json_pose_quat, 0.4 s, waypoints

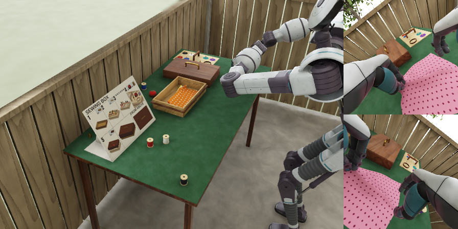R 569 -548 76, 0 3 -100, 100 -10 -1, 52, tips 21 22 153, 30 94 155, 5 94 155. L 589 -359 91, 0 0 -100, -100 9 0, 0, tips 21 -53 153, 31 -64 155, 5 -61 154. Base. Camera 118 1625 1158, 36 -73 -58, -89 -45 1
{"right": {"position": [0.569, -0.548, 0.076], "rotation": [0.012, -0.741, -0.671, -0.008], "gripper": 0.052, "thumb": [0.021, 0.022, 0.153], "index": [0.030, 0.094, 0.155], "middle": [0.005, 0.094, 0.155]}, "left": {"position": [0.589, -0.359, 0.091], "rotation": [0.002, 0.675, -0.737, 0.001], "gripper": 0.000, "thumb": [0.021, -0.053, 0.153], "index": [0.031, -0.064, 0.155], "middle": [0.005, -0.061, 0.154]}, "base": [0.000, 0.000, 0.000]}

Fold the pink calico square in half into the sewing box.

{"right": {"position": [0.572, -0.541, 0.051], "rotation": [0.008, -0.744, -0.668, -0.004], "thumb": [0.022, 0.021, 0.154]}, "left": {"position": [0.588, -0.359, 0.091], "thumb": [0.023, -0.073, 0.145], "index": [0.029, -0.050, 0.149], "middle": [0.006, -0.054, 0.151]}}
